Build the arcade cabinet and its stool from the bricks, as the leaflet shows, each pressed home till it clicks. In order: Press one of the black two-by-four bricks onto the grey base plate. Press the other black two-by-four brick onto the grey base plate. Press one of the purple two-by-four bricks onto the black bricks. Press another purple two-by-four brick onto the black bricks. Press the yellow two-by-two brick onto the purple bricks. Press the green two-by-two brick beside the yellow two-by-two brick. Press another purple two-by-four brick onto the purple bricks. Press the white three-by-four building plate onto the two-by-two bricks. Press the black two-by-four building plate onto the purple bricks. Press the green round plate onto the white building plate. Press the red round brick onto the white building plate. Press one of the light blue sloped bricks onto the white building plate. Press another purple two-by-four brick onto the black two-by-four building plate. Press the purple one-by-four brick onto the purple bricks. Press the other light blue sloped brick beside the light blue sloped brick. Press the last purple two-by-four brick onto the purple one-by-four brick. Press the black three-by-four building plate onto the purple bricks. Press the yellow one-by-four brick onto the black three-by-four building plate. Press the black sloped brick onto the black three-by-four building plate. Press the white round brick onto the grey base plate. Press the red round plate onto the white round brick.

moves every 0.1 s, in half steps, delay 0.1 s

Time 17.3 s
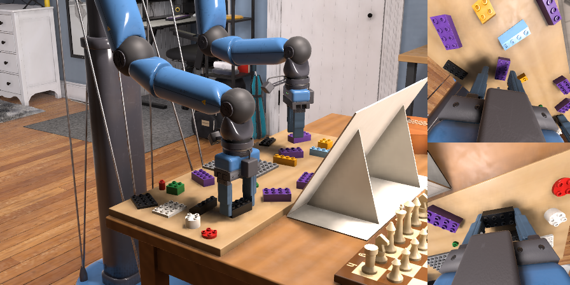C518 R509634545500600500429500430063e451558594 L552620639501600500516499401044e497563695

hold
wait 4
R502472501
R501440508500498500500
R501434537
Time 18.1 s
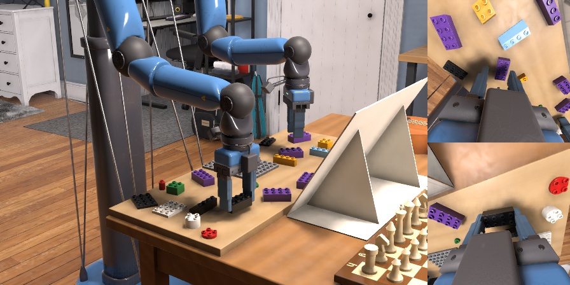C518 R509629546500600499429500430063e450558595 L552620639501600500516500401044e497563695

R499444568502496501500
R495464594502496501500
R494482613502496501500
R493496622502494501500
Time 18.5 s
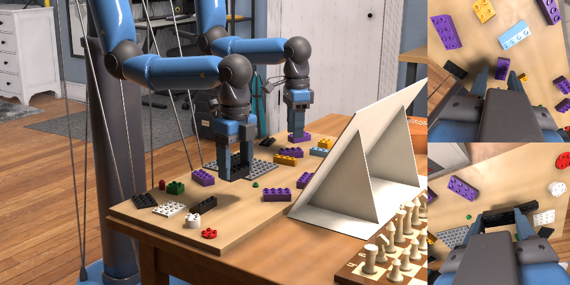C518 R508618562500600499431500428063e444561603 L552620639501600500516500401044e497563695

R493504622502494501500
R493508622502494501500
R493510622503494500500
R493512622503494500500
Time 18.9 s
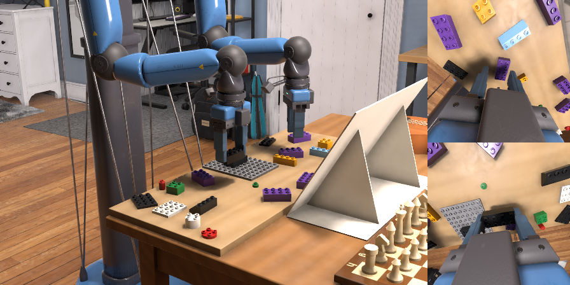C518 R506618589500600499434499425063e433563612 L552620639501600500516500401044e497563695

R494514620
R496516614502496501500
R495520601502494501500
R495528573503496500500
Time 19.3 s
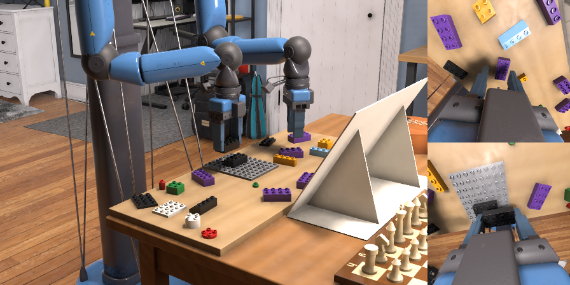C518 R504620615499600499437499422063e427563614 L552620639501600500516500401044e497563695

R499530543
R501522520
hold
hold
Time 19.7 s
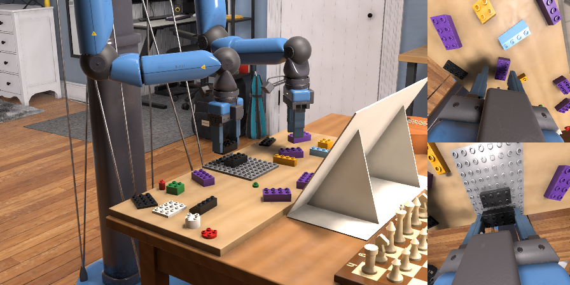C518 R504625623500600500438500422063e426563614 L552620639501600500516499401044e497563695

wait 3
R503502500
hold
hold
R501502498
hold
R500504500
R500508500
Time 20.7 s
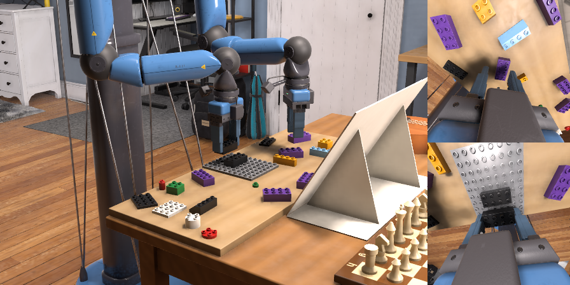C518 R504624623500600500438500422063e426563614 L552620639501600500516499401044e497563695

R500512500
R501516498
R501520498
R504522498
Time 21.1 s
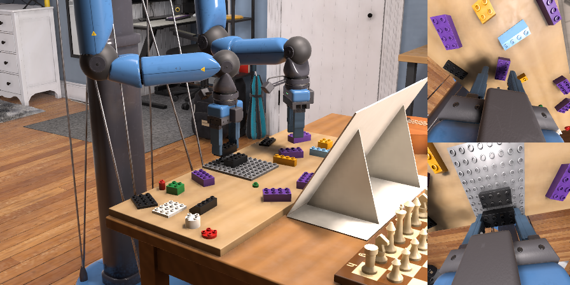C518 R503627623500600500438500422063e426563614 L552620639501600500516499401044e497563695

R504522498
R504516498
R502512497
R502512497
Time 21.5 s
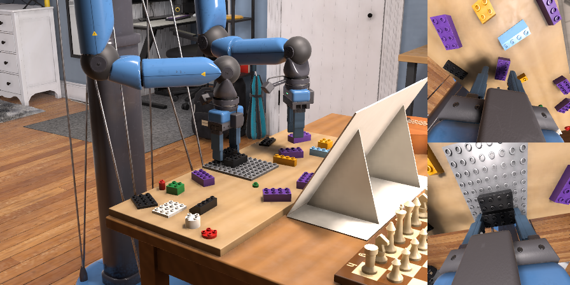C518 R504630623500600500438500422063e427563614 L552620639501600500516499401044e497563695

R503510500
R503506500
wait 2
R501512498
R501520498
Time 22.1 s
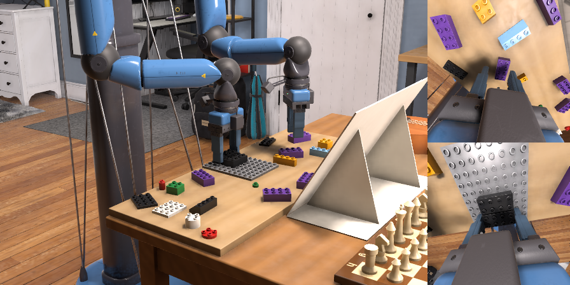C518 R504631623500600500438500422063e427563614 L552620639501600500516499401044e497563695

R501524498
R501526498
R501524498
hold
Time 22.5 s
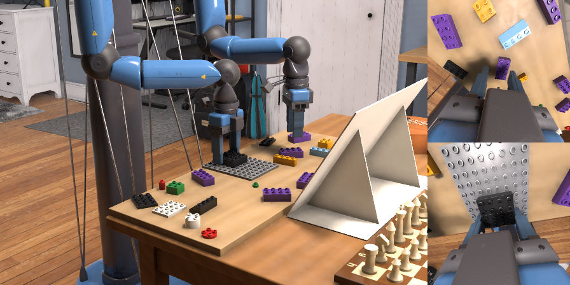C518 R504632623500600500438500422063e427563614 L552620639501600500516499401044e497563695

hold
R501514498
R501506498499500502510 L504504498
R501504498
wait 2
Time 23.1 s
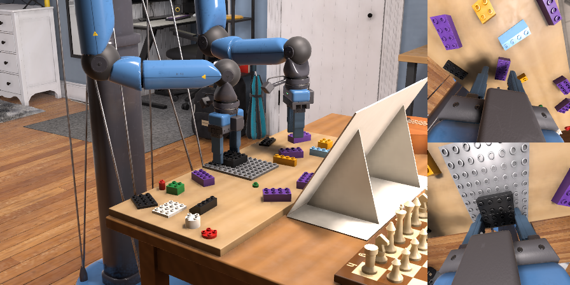C518 R504632623500600500438500422066e427564614 L552620639501600500516500401044e497563695

R500498500 L500504497
R501474498 L494514488
R499452494500494500500 L488526482
R491462471500470500500 L488528482
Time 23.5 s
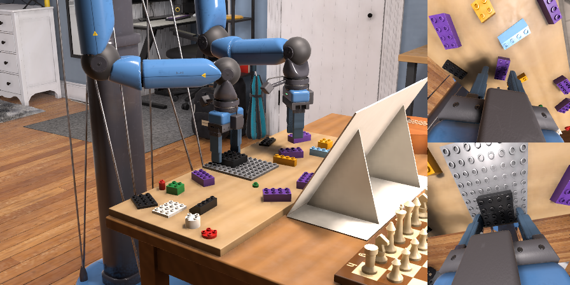C518 R504629623500600499438499422073e427563614 L551621638501600500516499401044e498563695

R479484446502446501503 L490522483
R469494432502430501500 L495514489
R467496428500424500500
R467496425498422499500
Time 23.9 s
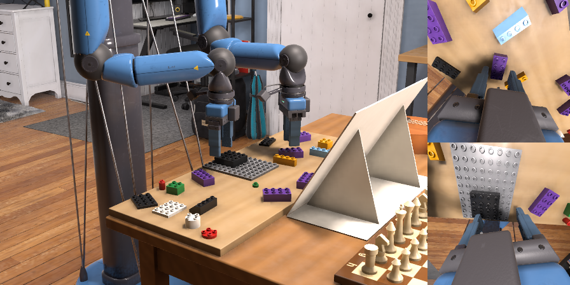C518 R499623613500600500469500405073e421563615 L549625635501600500517500401044e498563694

R470496425498422499500
R471500430499426502500
R474506436499434502500
R480516452499450502500
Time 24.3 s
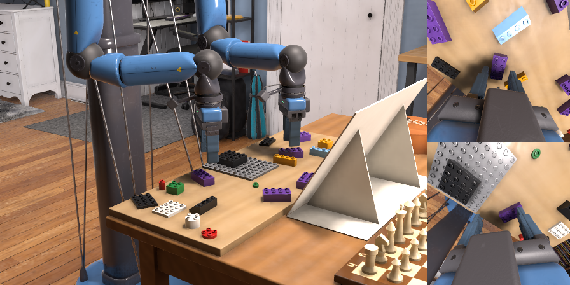C518 R492622598500600500526500404076e417563617 L549625635501600500516499401044e498563694

R487524469497468500500
R494520484498486499500
R499510494500496500500
hold
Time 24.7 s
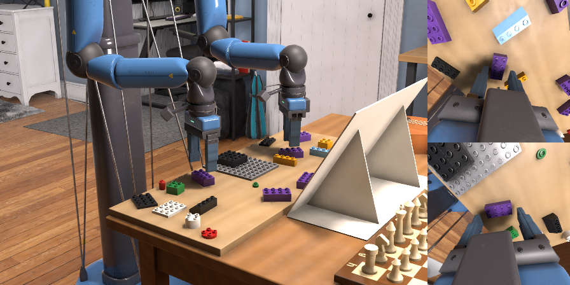C518 R489625590500600500551500414076e416563619 L549625635501600500516499401044e498563694

hold
L501516498
L500528500
L502532501502500501500
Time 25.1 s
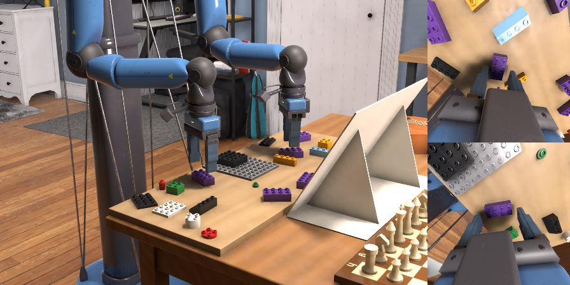C518 R489625590500600500551500414076e416563619 L549626635501600500516499401044e498563694

L503530500
L502524497
L502518497
L501514498
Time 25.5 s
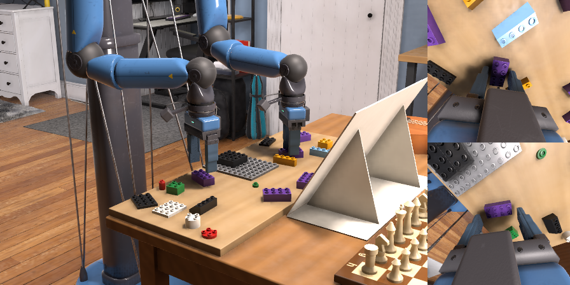C518 R489625590500600500551500414076e416563619 L549632636500600500517500401044e498563693

L503510500
hold
L501504498
L501504498500500500460
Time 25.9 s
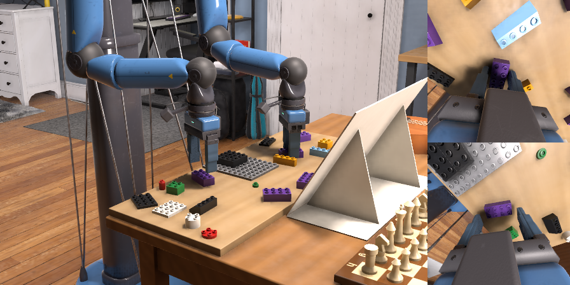C518 R489625590500600500551500414076e416563619 L549634636500600500517500401044e499563693

L501504498500500500460
L501504498500500500460
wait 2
L503504500500500500467
hold
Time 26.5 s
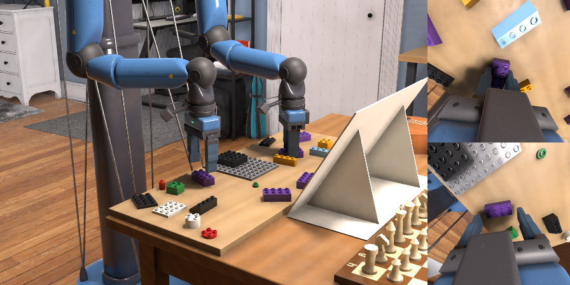C518 R489625590500600500551500414076e416563619 L549634636500600500517500401031e498563693

hold
hold
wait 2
L500472497
L495442497500502500500
